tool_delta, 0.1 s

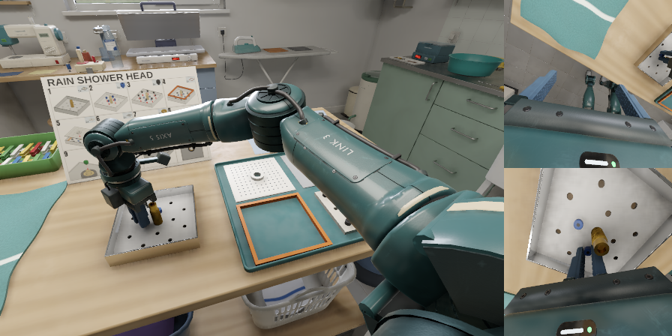R -256 414 372, 0 100 0, 82 1 -58, 13. L -457 189 146, 0 100 0, 82 0 57, 110. Base. Head -35 36. Camera 443, 0 59 81, 100 0 0

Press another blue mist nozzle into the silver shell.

R501501513500500500487 L501500501500500500500 B500500500
